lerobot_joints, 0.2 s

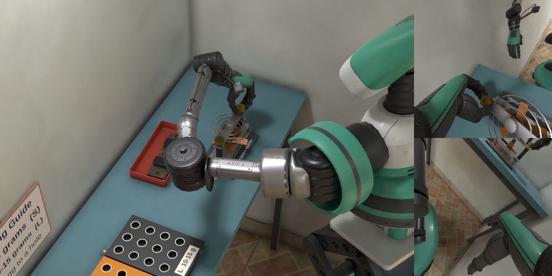R joints -41 44 3 136 43 -44 -23, 262 -200 693, 0 0 -100, 70 71 0, 96, tips 15 -12 123, 21 106 124, 4 106 125, -12 107 122, -28 104 102. L joints 84 45 -73 96 103 -68 -42, 508 83 916, 1 1 -100, -6 100 1, 18, tips 15 -30 124, 23 -64 125, 6 -63 125, -10 -43 56, -22 -42 51. Torso joints 215. Base. Camera -554 938 2123, 59 -41 -70, -57 -82 0
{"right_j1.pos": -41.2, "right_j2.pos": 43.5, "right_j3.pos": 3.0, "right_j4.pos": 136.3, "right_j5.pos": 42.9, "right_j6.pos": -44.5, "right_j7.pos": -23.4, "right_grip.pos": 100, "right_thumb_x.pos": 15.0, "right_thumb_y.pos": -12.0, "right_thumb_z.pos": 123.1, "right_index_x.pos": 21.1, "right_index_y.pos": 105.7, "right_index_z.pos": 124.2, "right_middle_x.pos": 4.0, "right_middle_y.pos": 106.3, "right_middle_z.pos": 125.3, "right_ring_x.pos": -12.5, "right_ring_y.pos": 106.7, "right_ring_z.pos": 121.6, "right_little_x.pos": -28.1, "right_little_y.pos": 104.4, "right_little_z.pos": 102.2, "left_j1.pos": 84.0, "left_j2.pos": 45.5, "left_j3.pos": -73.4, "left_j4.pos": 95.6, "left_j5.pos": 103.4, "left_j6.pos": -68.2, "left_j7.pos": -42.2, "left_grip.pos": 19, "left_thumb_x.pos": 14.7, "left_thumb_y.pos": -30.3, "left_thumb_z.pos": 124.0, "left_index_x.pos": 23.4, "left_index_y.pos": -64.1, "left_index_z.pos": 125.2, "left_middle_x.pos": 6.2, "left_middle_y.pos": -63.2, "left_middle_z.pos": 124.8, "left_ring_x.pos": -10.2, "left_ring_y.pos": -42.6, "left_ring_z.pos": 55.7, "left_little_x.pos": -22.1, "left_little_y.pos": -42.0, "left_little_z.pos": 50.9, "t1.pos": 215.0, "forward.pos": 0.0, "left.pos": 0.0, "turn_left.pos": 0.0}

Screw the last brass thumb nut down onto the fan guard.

{"right_j1.pos": -41.5, "right_j2.pos": 43.6, "right_j3.pos": 3.3, "right_j4.pos": 136.6, "right_j5.pos": 42.9, "right_j6.pos": -44.5, "right_j7.pos": -23.4, "right_grip.pos": 100, "right_thumb_x.pos": 14.9, "right_thumb_y.pos": -12.0, "right_thumb_z.pos": 123.1, "right_index_x.pos": 21.1, "right_index_y.pos": 105.6, "right_index_z.pos": 124.2, "right_middle_x.pos": 3.9, "right_middle_y.pos": 106.3, "right_middle_z.pos": 125.3, "right_ring_x.pos": -12.6, "right_ring_y.pos": 106.7, "right_ring_z.pos": 121.6, "right_little_x.pos": -28.2, "right_little_y.pos": 104.3, "right_little_z.pos": 102.2, "left_j1.pos": 85.9, "left_j2.pos": 36.4, "left_j3.pos": -73.2, "left_j4.pos": 81.7, "left_j5.pos": 112.4, "left_j6.pos": -84.6, "left_j7.pos": -71.0, "left_grip.pos": 4, "left_thumb_x.pos": 16.5, "left_thumb_y.pos": -45.8, "left_thumb_z.pos": 119.6, "left_index_x.pos": 22.2, "left_index_y.pos": -55.6, "left_index_z.pos": 122.9, "left_middle_x.pos": 6.1, "left_middle_y.pos": -57.3, "left_middle_z.pos": 122.2, "left_ring_x.pos": -10.3, "left_ring_y.pos": -42.7, "left_ring_z.pos": 55.6, "left_little_x.pos": -21.7, "left_little_y.pos": -42.0, "left_little_z.pos": 50.8, "t1.pos": 213.8, "forward.pos": 0.0, "left.pos": -0.1, "turn_left.pos": 0.0}
